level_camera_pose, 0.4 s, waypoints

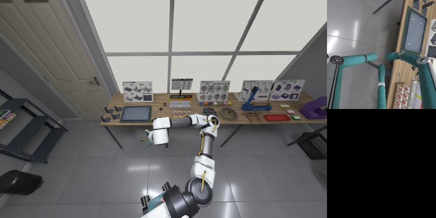R -111 774 391, -32 85 42, 31 -33 89, 20, tips 0 -17 200, 14 9 200, -14 9 200. Base. Camera 1148, 0 75 66, 100 0 0
R472694348468585542531467589020t500500500i500500500m500500500 B500500500

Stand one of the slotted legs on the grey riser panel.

R472723348468585542531467589021
